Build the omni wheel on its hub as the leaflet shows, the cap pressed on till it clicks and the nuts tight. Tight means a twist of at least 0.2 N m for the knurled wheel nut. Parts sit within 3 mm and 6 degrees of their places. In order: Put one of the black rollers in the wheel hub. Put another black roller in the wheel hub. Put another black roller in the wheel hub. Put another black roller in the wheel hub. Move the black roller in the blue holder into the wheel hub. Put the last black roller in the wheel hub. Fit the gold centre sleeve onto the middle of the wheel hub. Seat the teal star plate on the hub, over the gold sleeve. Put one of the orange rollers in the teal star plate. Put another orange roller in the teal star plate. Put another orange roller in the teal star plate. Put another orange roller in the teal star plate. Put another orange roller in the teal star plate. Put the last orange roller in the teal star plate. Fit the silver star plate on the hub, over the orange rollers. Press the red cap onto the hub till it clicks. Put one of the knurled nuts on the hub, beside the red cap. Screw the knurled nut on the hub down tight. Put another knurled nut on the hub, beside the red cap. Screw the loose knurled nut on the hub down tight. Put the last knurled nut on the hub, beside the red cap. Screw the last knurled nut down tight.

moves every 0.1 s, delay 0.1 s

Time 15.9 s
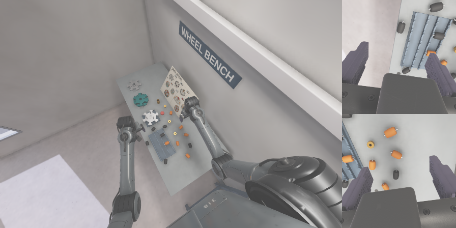C565 R525699334500600500587500549094e558650249 L435694302500600500587500549094e449643212

hold
R503504497
R507509491
R515513482
R522514474500501500500
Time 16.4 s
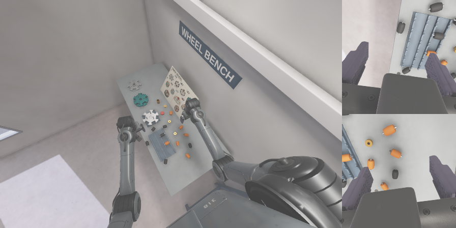C565 R526701332500600500587500549094e559650247 L435694302500600500587500549094e449643212

R527510468
R530506465500501500500
R530505465
R529507466500501500500
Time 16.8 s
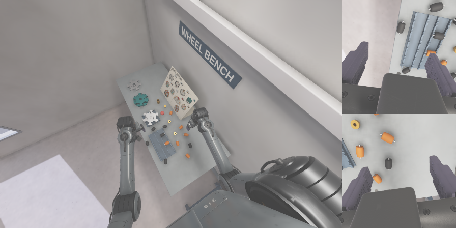C565 R539705317500600500588500547094e564651232 L435694302500600500587500549094e449643212

R524507472
R517506480500501500500
R509503489
R504501495
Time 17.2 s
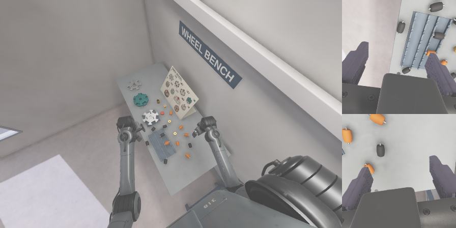C565 R548708306500600500589500546094e566648217 L435694302500600500587500549094e449643212

hold
hold
hold
B500500497
B501502489
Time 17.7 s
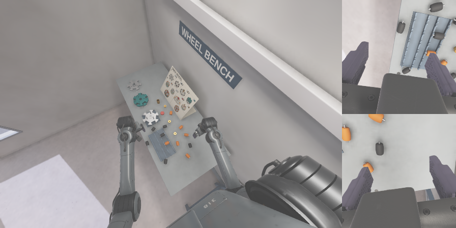C565 R549708305500600500589500546094e566648216 L435694302500600500587500549094e449643212

B502504479
B504505468
B505506458
R500500501 B506507449
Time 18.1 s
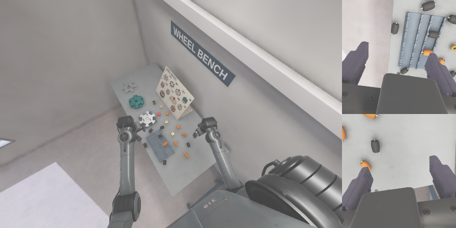C565 R549708305500600500589500546094e566648217 L435694302500600500587500549094e449643211

B507509442
B507510435
B508510430
B509511426
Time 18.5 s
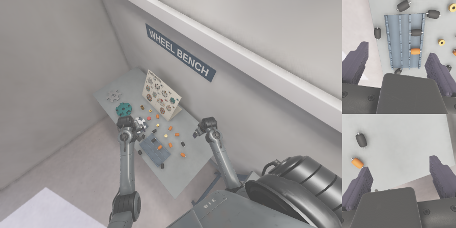C565 R548708305500600500589500546094e566648216 L435694302500600500587500549094e449643212

B509512423
B509512421
B509511422
B509511424
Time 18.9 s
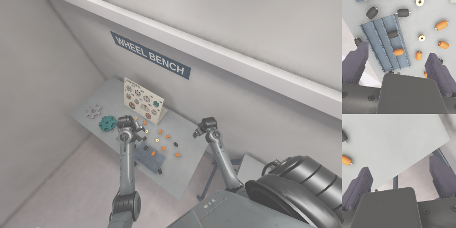C565 R548708305500600500589500546094e566648217 L435694302500600500587500549094e449643211

B508510428
B507510433
B507509439
B506508445
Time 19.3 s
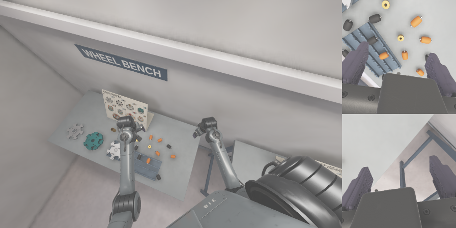C565 R549708305500600500589500546094e566648217 L436694302500600500587500549094e449643211

B505507454
B504506464
B503504474
B502502484
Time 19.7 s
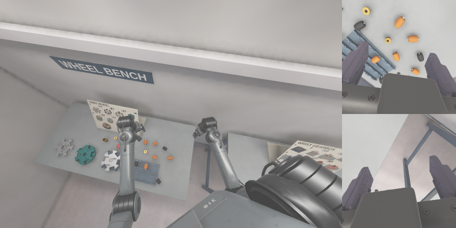C565 R548708305500600500589500546094e566648216 L435694302500600500587500549094e449643212

hold
hold
B500500500
R500502500 L500502500
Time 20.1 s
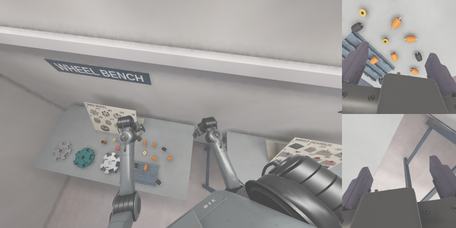C565 R548708305500600500589500546094e566648216 L435694302500600500587500549094e449643212

R500509500e500509500 L500509500e500509500
R500517500e500518500 L500517500e500518500
R500523500e500522500 L500523500e500522500
R500526500e500521500 L500526500e500521500
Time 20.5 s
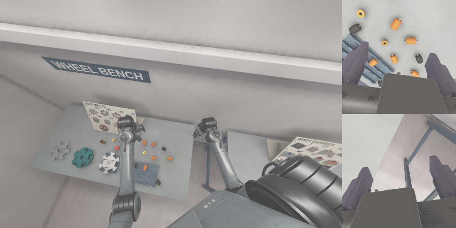C565 R548709305500600500589500546094e566647216 L435695302500600500587500549094e449642212

R500523500e500520500 L500523500e500521500
R500520500e500520500 L500520500e500520500
R500520500e500520500 L500520500e500520500
R500520500e500520500 L500520500e500520500
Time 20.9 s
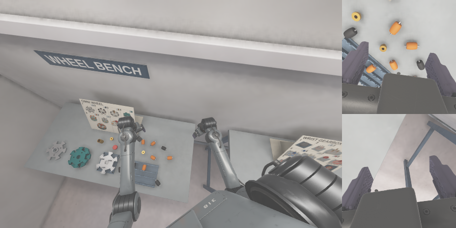C565 R548710305500600500589500546094e566648216 L435696302500600500587500549094e449643212

R500518500e500520499 L500517500e500520500
R500511500e500518499 L500511500e500518500
R500504500
hold
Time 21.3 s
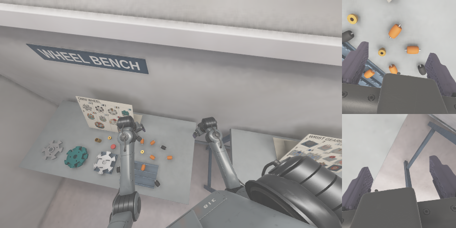C565 R548708305500600500589500546094e566647216 L435694302500600500587500549094e449643212

hold
hold
hold
L506506498500504500462
L513512495500508500500
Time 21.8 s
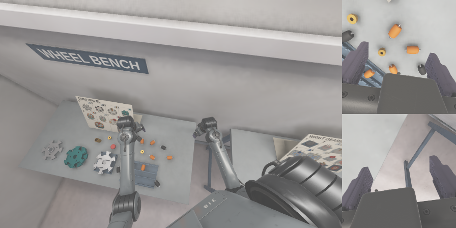C565 R548708305500600500589500546094e566648216 L436694302500600500587500549094e449643212

L521515491500513500500
L526516489500517500500
L528516488500519500500
L528517488500519500500
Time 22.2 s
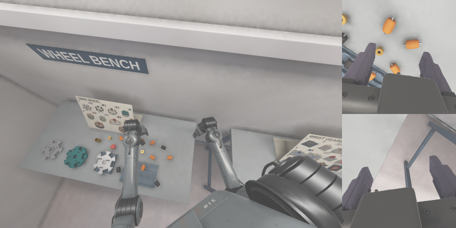C565 R548708305500600500589500546094e566648216 L444700298500600500595500532066e452645208

L529518489500518500500
L529518489500518500500
L529518488500519499500
L529519488500519499500
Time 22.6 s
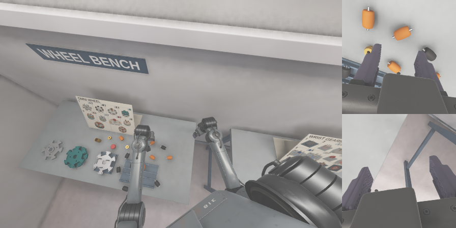C565 R548708305500600500589500546094e566648216 L457708293499600500600501503056e454647203

L529519488500519500500
L529518488500518500500
L528518489500518500500
L527518489500517500500
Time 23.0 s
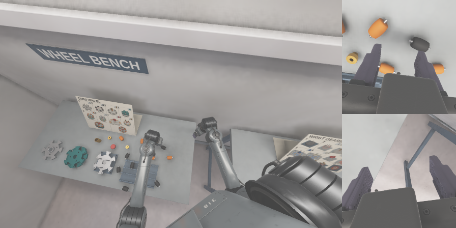C565 R548708305500600500589500546094e566648216 L469716288500600500597500475056e455648200

L520517491500513499500
L513515494500509499500
L506509498
L502503500500501500500
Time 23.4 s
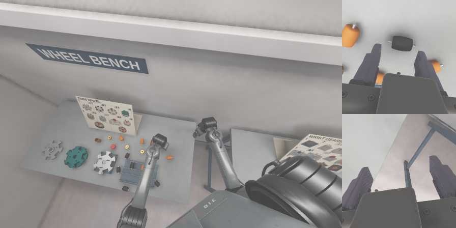C565 R548708305500600500589500546094e566648216 L478724284500600500589500455056e456648199

hold
hold
L500507500500499500500
L501515500500498500500
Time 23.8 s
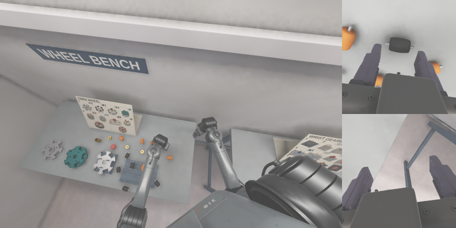C565 R548708305500600500589500546094e566648216 L479724284500600500589500454056e456648199

L501516500
L500513501
L500508500
hold
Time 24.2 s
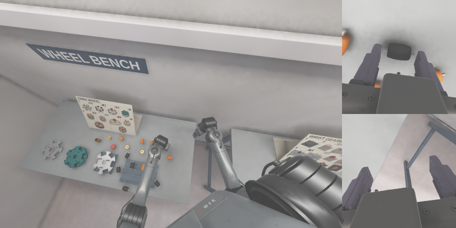C565 R548708305500600500589500546094e566648216 L479730284500600500590500456056e455648202

hold
L500500500500499500468
hold
hold
